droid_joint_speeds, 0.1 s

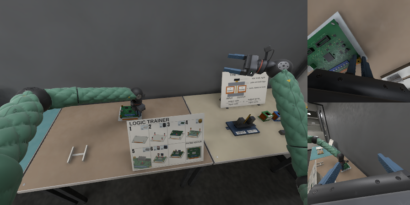R joints 26 42 1 105 -71 63 -57, 793 -370 477, 46 89 -7, 87 -43 23, 110. L joints 74 36 -99 91 -104 71 20, 801 145 39, 0 0 -100, -62 -79 0, 15. Torso joints 801. Base. Camera 149 1 766, 74 3 -68, 4 -100 0

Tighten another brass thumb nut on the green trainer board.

[0.00, 0.00, 0.00, 0.00, 0.00, 0.00, 0.00, 0.00, 0.07, -0.01, -0.11, 0.01, 0.05, -0.07, -2.07, 1.00, 0.000, 0.000, 0.000, 0.00]
